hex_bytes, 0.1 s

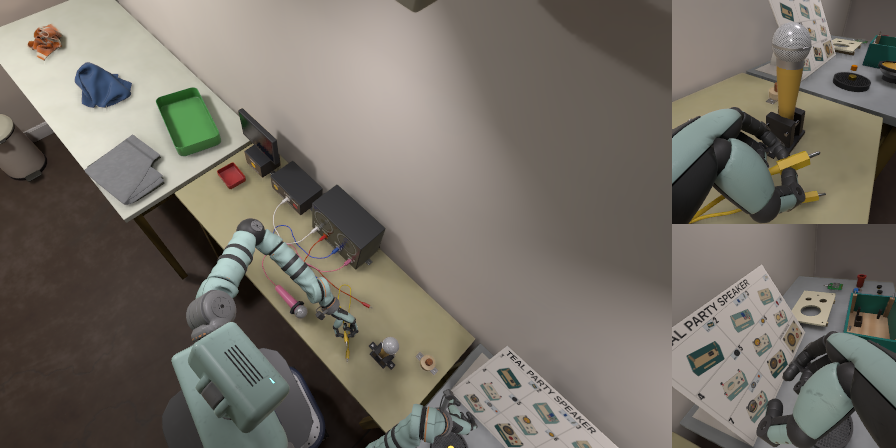R 418 1171 72, 42 69 59, 70 17 -69, 13, tips 14 21 90, 14 58 92, 5 36 63. L 111 1360 298, 2 69 -72, -99 -7 -9, 2, tips 14 -29 90, 16 -48 91, 5 -38 52. Base. Camera 1464, 5 88 48, 100 -6 0

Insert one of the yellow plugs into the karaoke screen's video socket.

800800800800800800D40800800800800800800800800800862788704859821792FFF8027F27F47FD80D7F5800800800800800800
